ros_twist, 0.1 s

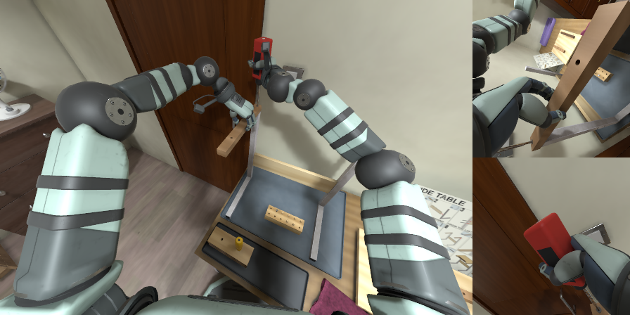R 727 11 644, 62 77 -10, 78 -62 5, 6, tips 17 28 100, 17 50 102, 4 43 101, -10 50 101. L 582 25 493, 28 -10 -95, 33 95 -1, 23, tips 13 -19 104, 21 -54 105, 6 -55 105, -8 -36 47. Base. Head 6 48. Camera 134 7 824, 67 7 -74, 10 -100 0

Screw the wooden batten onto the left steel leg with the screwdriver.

right_twist: {linear: {x: 0.000, y: 0.000, z: 0.000}, angular: {x: 0.00, y: 0.00, z: 0.00}}
right_gripper: {position: 0.000}
right_thumb: {thumb_x: 0.000, thumb_y: 0.000, thumb_z: 0.000}
right_index: {index_x: 0.000, index_y: 0.000, index_z: 0.000}
right_middle: {middle_x: 0.000, middle_y: 0.000, middle_z: 0.000}
right_ring: {ring_x: 0.000, ring_y: 0.000, ring_z: 0.000}
left_twist: {linear: {x: 0.005, y: 0.002, z: -0.014}, angular: {x: 0.00, y: 0.00, z: 0.00}}
left_gripper: {position: 0.008}
left_thumb: {thumb_x: 0.000, thumb_y: 0.000, thumb_z: 0.000}
left_index: {index_x: 0.000, index_y: 0.000, index_z: 0.000}
left_middle: {middle_x: 0.000, middle_y: 0.000, middle_z: 0.000}
left_ring: {ring_x: 0.000, ring_y: 0.000, ring_z: 0.000}
cmd_vel: {linear: {x: 0.000, y: 0.000}, angular: {z: 0.00}}
head: {pan: 0.00, tilt: 0.00}
